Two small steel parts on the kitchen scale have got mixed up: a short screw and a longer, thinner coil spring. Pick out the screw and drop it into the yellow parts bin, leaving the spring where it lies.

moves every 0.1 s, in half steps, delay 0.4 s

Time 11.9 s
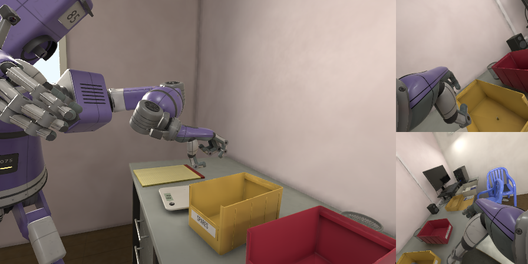C507 R456507328574557536541505409096t515488623i521606624m504606625r487607622e372492272 L517542389547587513416548476025t516481606i516426608m506457574r490460566e480494450

hold
hold
hold
hold
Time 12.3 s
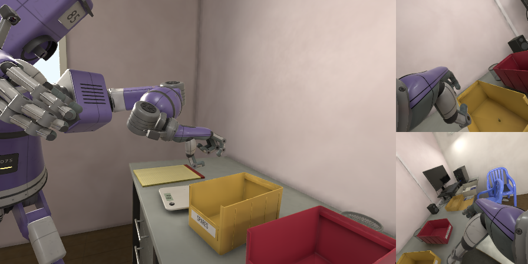C507 R456507328574557536541505409096t515488623i521606624m504606625r487607622e372492272 L516542389548587513417550477025t516481606i516426608m506457574r490460566e480494449

hold
hold
hold
hold
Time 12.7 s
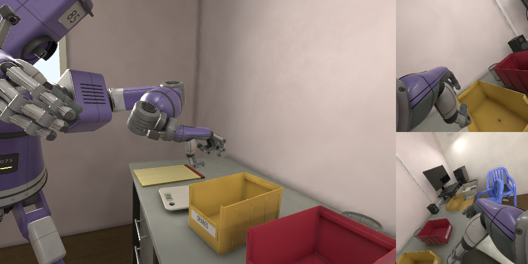C507 R456507328574557536541505409096t515488623i521606624m504606625r487607622e372492272 L516542389548587513417550477025t516481606i516426608m506457574r490460566e480494449

hold
hold
hold
hold
